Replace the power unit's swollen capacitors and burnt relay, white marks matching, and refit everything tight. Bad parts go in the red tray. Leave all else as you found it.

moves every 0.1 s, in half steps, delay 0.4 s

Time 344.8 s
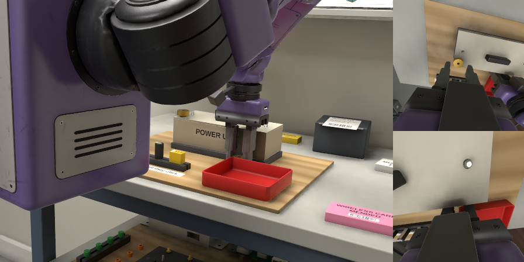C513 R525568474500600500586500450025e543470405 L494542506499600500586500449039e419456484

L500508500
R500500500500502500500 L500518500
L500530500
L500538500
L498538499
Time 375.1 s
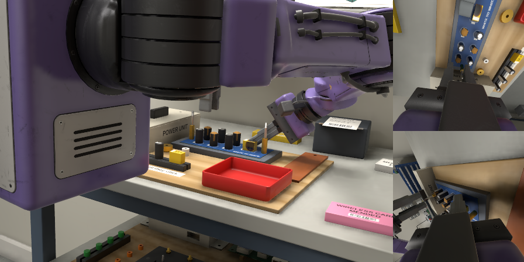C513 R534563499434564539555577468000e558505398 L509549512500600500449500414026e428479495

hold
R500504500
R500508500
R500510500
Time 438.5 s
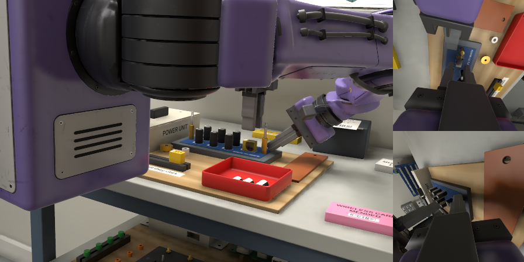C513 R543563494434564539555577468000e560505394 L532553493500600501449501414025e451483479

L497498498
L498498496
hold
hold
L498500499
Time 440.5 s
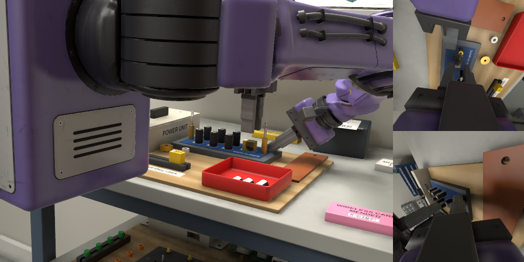C513 R543564494434564539555577468000e560505394 L532556492500600501449501414025e451483479

R498532499
hold
hold
L504502505
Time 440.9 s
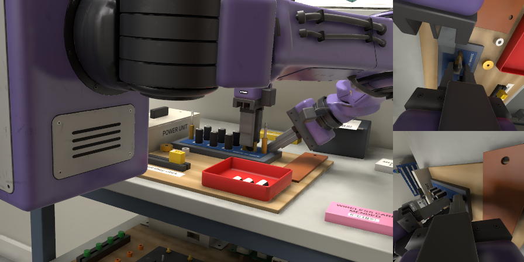C513 R543564494433563540554578468000e560506395 L532563492500600501449501414025e451487480

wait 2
R498532499496500495500
hold
L504504505
L505506506
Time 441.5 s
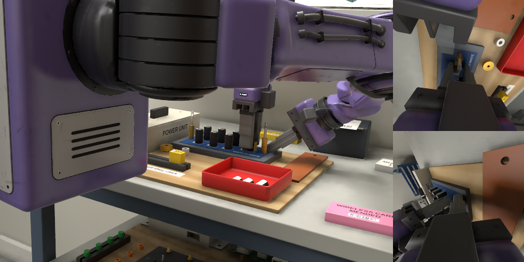C513 R543564494433562540554578469000e560506395 L531563492501600501449501414025e451487480

L507506507
hold
hold
hold
L502504504499500502475
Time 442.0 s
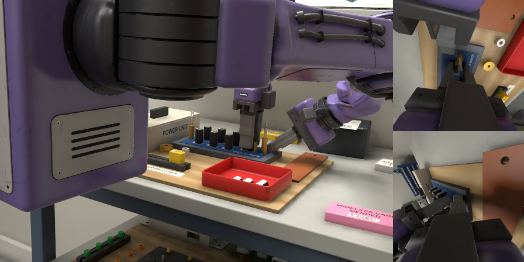C513 R543564494433563540554578468000e560506395 L532563492500600501449501414025e451488480

hold
hold
hold
L502502504
L502496504
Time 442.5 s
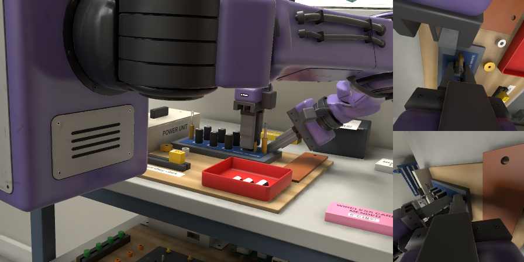C513 R543564494433563540554578468000e560506395 L532563493500600501449501414015e452488479

L502490504
L502482504500500500500
L502474504
L502468504
L502464504
R498530499 L502470504
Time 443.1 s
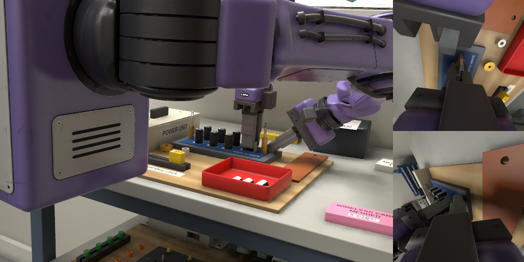C513 R543564494433562540554578468000e560506395 L532563493500600501449500414015e452488479

hold
R498532499
R498534499
hold
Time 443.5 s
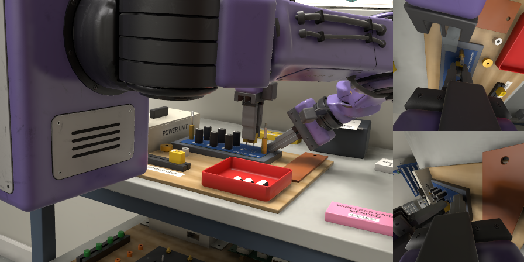C513 R543564494433563540554578468000e560506395 L532558493501600501449501414015e451486479

hold
L503506502
L503496502
L502482504
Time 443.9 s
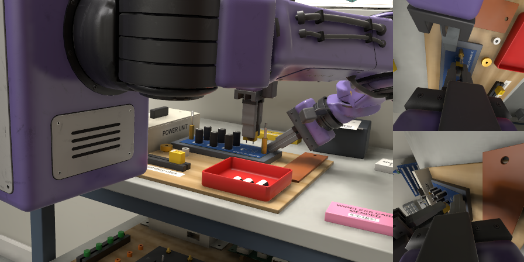C513 R543564494433563540554578468000e560506395 L532557493500600501449501414015e451485479

L502462504
L500446500
L493448483
L479466461e470454508
L464488429e460448511
L455502403e458444508
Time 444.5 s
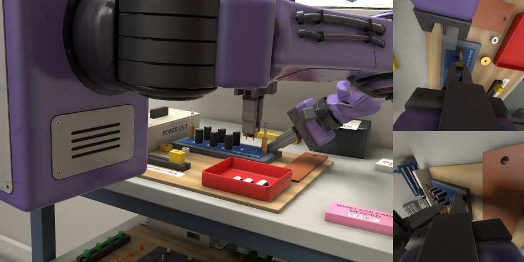C513 R543564494433562540554578468000e560506395 L532553492500600501449501414015e450482479

L453508385e467444494
L457514373e480448484
L466516374e494458474
L474518380e504468469
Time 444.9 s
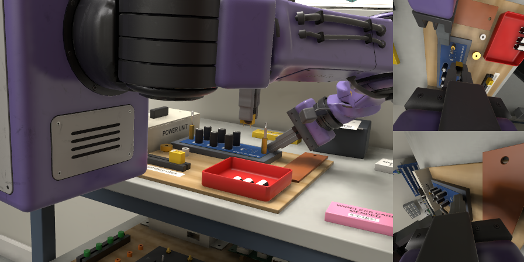C513 R543564494433562540554578468000e560506395 L528547486501600501449502414015e446476480

L482520403
L489522432
L495520462
L499514484
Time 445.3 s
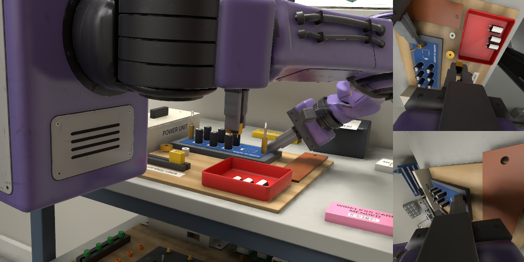C513 R543564494433562540554578468000e560506395 L519548462501600502449502414015e442465476

hold
hold
hold
hold
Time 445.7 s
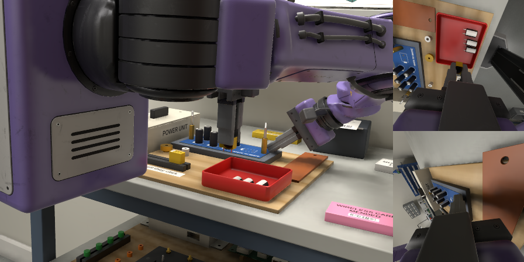C513 R543564494433562540554578468000e560506395 L517551450500600501449501414015e444463473

L505514503
L505530503
L503550502
L502560504
L502558504
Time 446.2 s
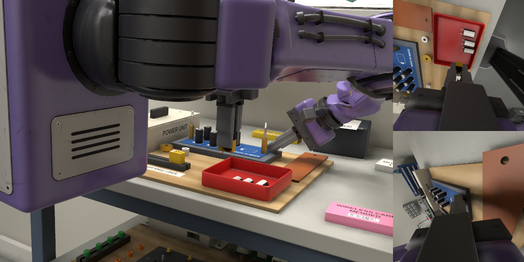C513 R543564494433562540554578468000e560506395 L516552449500600501449501414015e444463473

L502548504
hold
L504514505
hold
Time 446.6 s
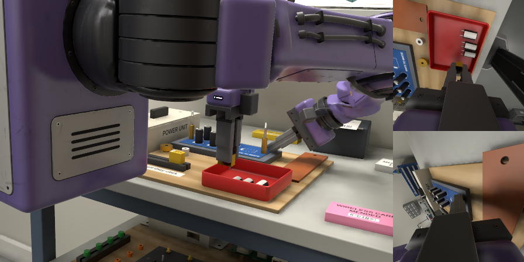C513 R543564494433562540554578468000e560506395 L516561449500600501449501414015e447467473

hold
L502504504500500500510
L502504504500500500509
L503500502e498504506
L505486503
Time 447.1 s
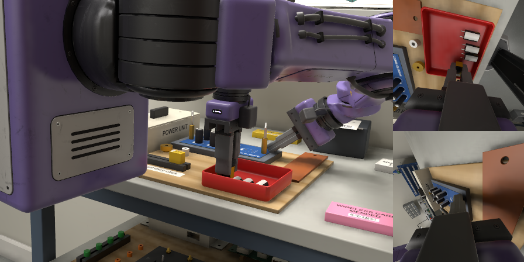C513 R543564494433562540554578468000e560506395 L517564449500600501449501414015e448468473

L504472505
L504456505
L498450506
L485460519
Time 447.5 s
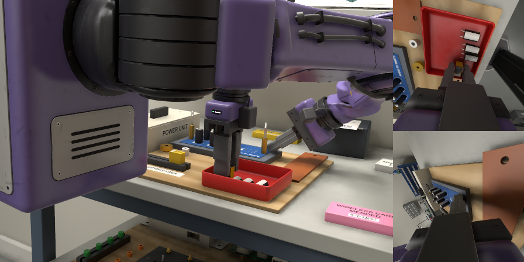C513 R543564494433562540554578468000e560506395 L516564449501600501449501414024e448468473

L464476534
L437492556
L418500572499500502500e420482552
L409504578e411486555
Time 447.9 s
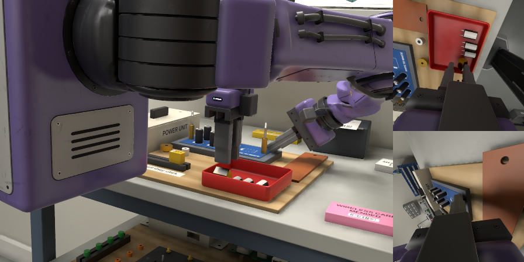C513 R543564494433562540554578468000e560506395 L516556449501600501449501414024e444464474

L415510573
L435516555
L459522538
L482520519
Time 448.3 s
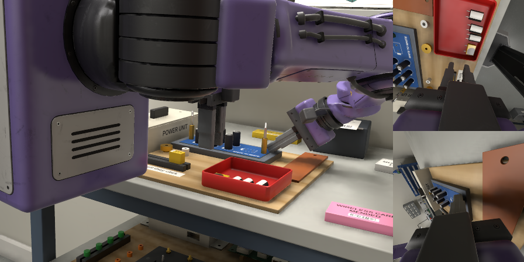C513 R543564494433562540554578468000e560506395 L507554457501600501449502414024e436461479

hold
hold
L504504505
hold
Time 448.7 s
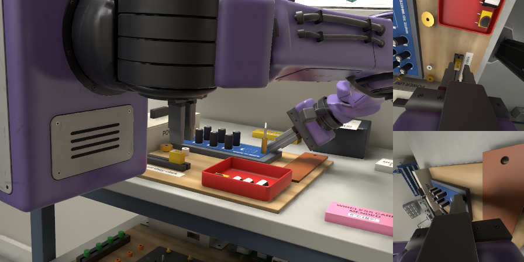C513 R543564494433563540554578468000e560506395 L494556467501600501449501414024e423460486

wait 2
L504518505
L504532505
L504542505
L504540505
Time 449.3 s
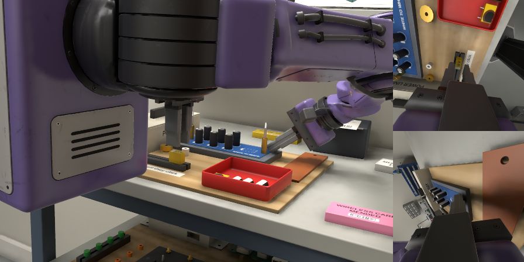C513 R543564494433562540554578468000e560506395 L493557468500600501449501414024e424460486

L502528504
L502516504
hold
hold
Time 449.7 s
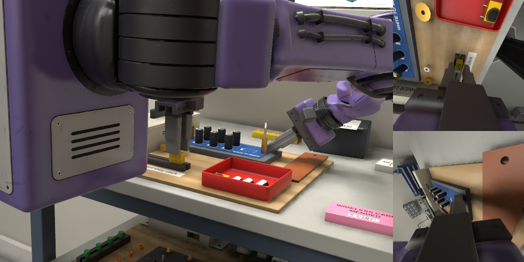C513 R543564494433562540554578468000e560506395 L493562468500600501449501414024e425462487

hold
hold
hold
L504504505500500500476
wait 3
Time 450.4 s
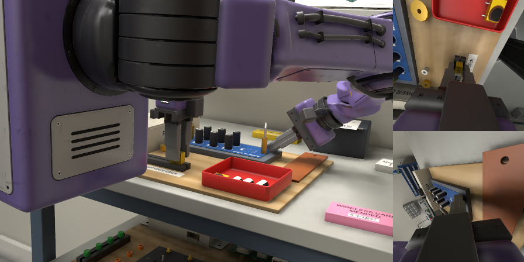C513 R543564494433562540554578468000e560506395 L493564468500600501449501414024e427463487

R498526499 L502496504
R501512498 L502480504e488496504
R510496492496500492500 L504456505
R526476479492500487500 L505428506
R537466465485500475500 L516418511
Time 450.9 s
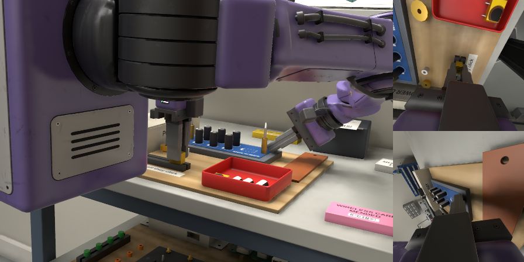C513 R543564494433563540554578468000e560506395 L493564468500600501449501414015e426463487

R533468452476498457500 L534424521
R525484447468498444500e496412488 L561448542
R522494447464500436500e487410498 L588476563
R524498448462500435500 L606496576
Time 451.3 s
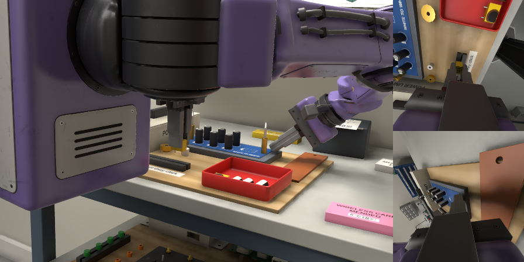C513 R547561491437569537559573465000e561501392 L494554469500600501449501414015e422459486

R525496447461500434500 L616504578
R524492448465500439500 L614504574e590574487
R516490455469500447500 L609504568501500498500
R513494468477500462500 L589506557
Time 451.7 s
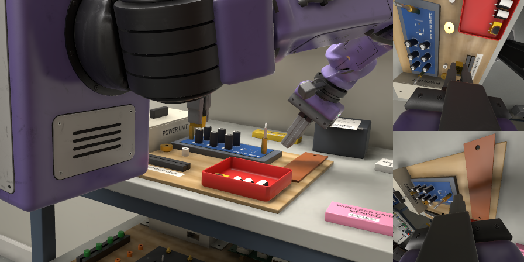C513 R550559483461589524577545455000e561489390 L505547476500600501449500414015e426461485

L569508541
R505500493 L543506525
L524504512
hold
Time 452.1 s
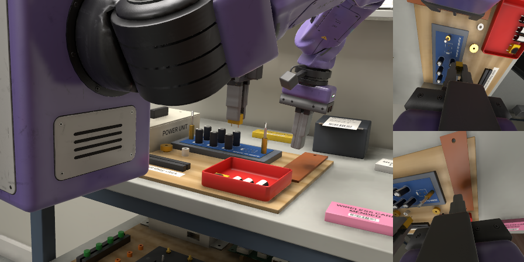C513 R554558475494600504586507449000e554475393 L525547489499600500449500414015e442473483

hold
hold
hold
hold
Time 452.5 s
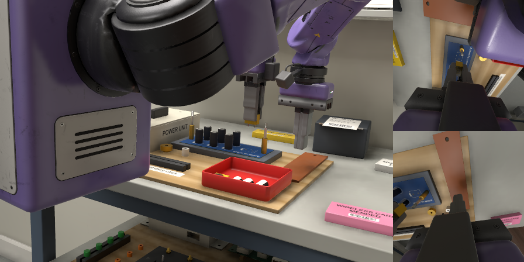C513 R555557473500600500586500449000e552472395 L532548493500600501449500414015e451481478

hold
hold
L497498498
hold
L497496498
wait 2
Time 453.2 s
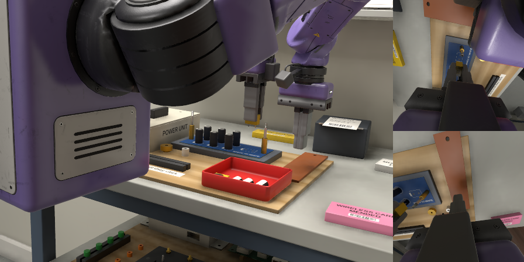C513 R555557473500600500586500449000e552472395 L532548493500600501449501414015e451481478

hold
hold
hold
hold
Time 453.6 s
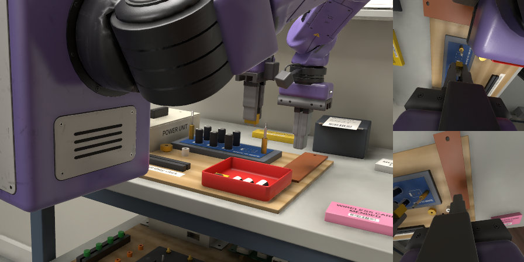C513 R555557473500600500586500449000e552472395 L532548493500600501449501414015e450480478

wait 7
R498496499500500500540 L500514500
R499492497500500500540 L500528500
R499492497500500500540 L498546499
R501496498500500500526 L498554499500502500500
R500498500 L499554497
L501550498
L500536500
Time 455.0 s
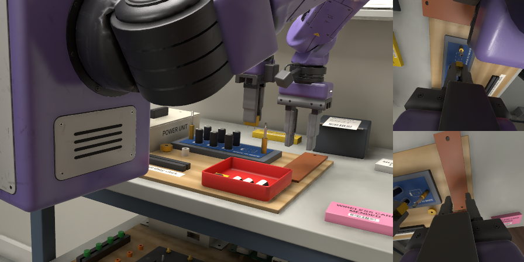C513 R554557473500600500586500449040e552472395 L532550493500600501449500414015e450481478

L500526500
L500514500
L498508499
hold
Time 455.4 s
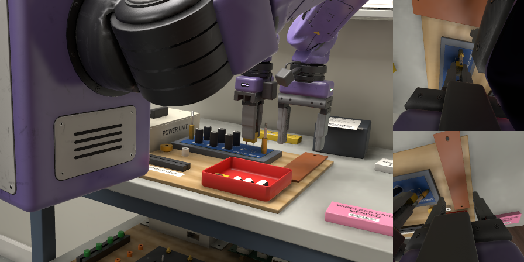C513 R555556473500600500586500449066e552472394 L532560493500600501448500414015e452486479

hold
hold
L498512499
L498518499
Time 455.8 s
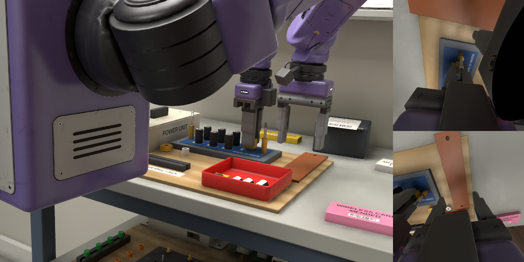C513 R554556473500600500586500449066e552472394 L532562493500600501449501414015e452486479

L498522499
L500526500
L500530500
L500534500
hold
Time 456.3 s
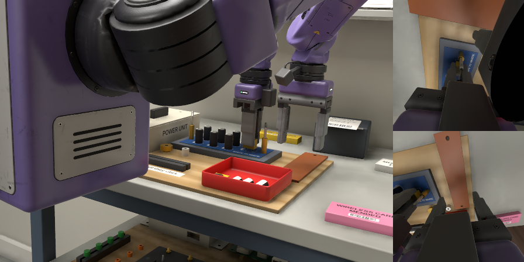C513 R554556473500600500586500449066e552472394 L532562493501600501449501414015e452486479

hold
hold
hold
hold
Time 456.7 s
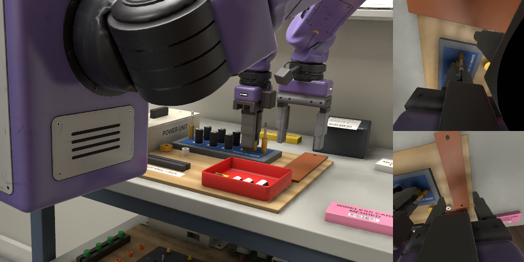C513 R554556473500600500586500449066e552472394 L532563493501600501449501414015e452487479

R505504506
R505506506
R505506506
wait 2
L498518499
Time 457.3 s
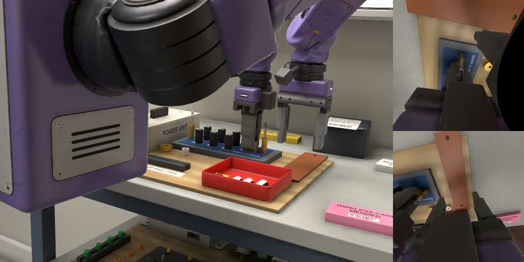C513 R554556473500600500586500449066e552472394 L532563493500600501449501414015e452487479

L498510499
L498504499
L498496499e495502507
Le497502505
hold
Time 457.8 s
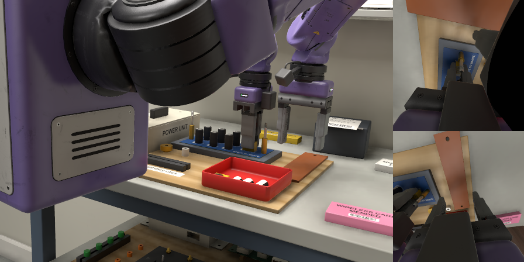C513 R555556473500600500586500449066e552472395 L532563493500600501449501414015e452487479

hold
hold
hold
hold
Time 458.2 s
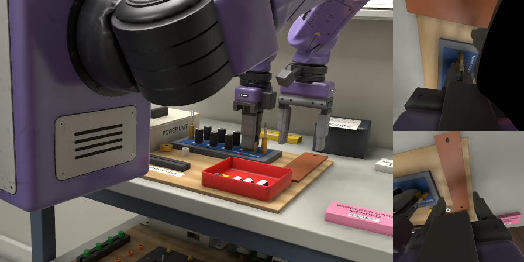C513 R555557474500600500586500449066e552472395 L532563493500600501449501414015e451487480

R497498498
R495496494
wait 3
L498498499500500500500
hold
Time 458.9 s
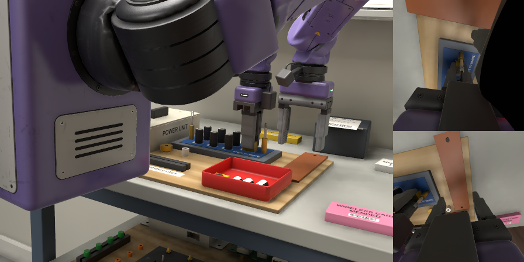C513 R555556473500600500586500449066e552472394 L532563493500600501449501414015e451487480

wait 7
L498500499500500500510
hold
L500500500
hold
R502502504 L500494500
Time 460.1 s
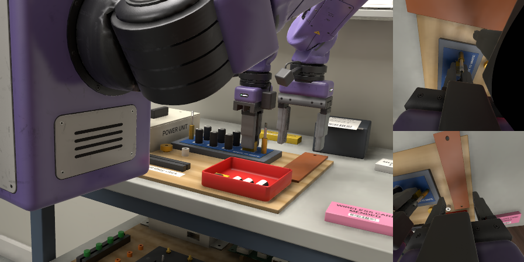C513 R555556473500600500586500449066e552471394 L532563493500600501449501414017e451487480

R505506511 L500478500
R511514520 L500454500500496500500
R517526531 L500426500500484500500
R519540535 L494410498500468500500
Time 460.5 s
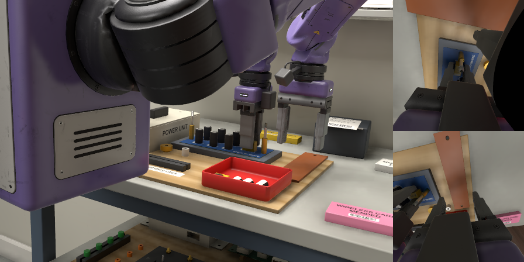C513 R554556473500600500586500449066e552472394 L532563493500600501449501414025e451487480

R515550527 L477414494500448500500
R509552516 L453432487500432500500
R503544507501500498500 L419460480500418500500e429412514
R499532502 L391482471498410499500
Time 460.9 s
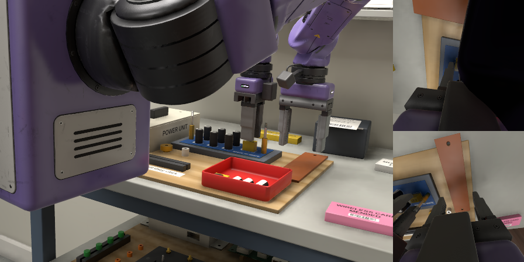C513 R557559477500600500586500449066e551476399 L532555493500600501453501412025e450481479

L371496469497404501500
L363500466497400501500
L360500464499398502500
R501500498 L365500463499400502500e410418462
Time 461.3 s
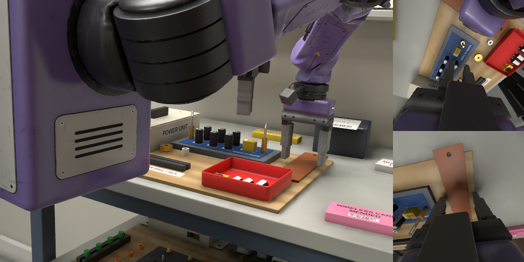C513 R558568480500600500586500449066e550481403 L523544490500600502493502400025e440466480

L375500467499408502500e418432457
L395500473497422501500e432448460
L420502481499440502500e452462464
L449502486499460502500
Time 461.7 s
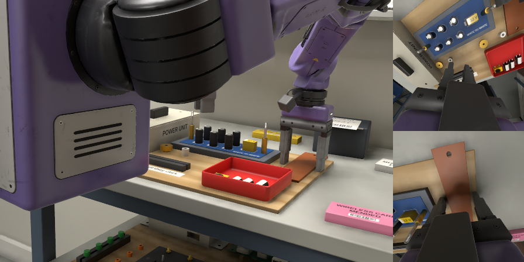C513 R558569480500600500586500449066e550481403 L500543485500600501550501414025e423449476

L474502492499480502500
L490500498
hold
hold
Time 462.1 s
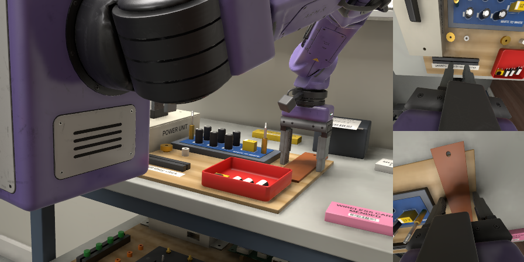C513 R558569479500600500586500449066e550481403 L482543481500600501583500444025e412442470

hold
hold
hold
hold
